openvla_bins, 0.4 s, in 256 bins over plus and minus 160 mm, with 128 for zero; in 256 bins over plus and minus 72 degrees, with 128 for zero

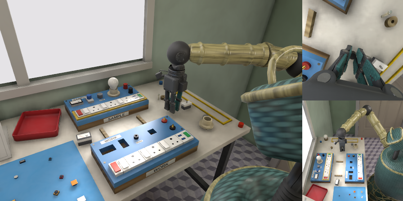R 88 25 871, -5 85 52, 70 -34 62, 16. Camera 509, 5 -85 -52

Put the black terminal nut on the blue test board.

127 119 79 130 81 100 29
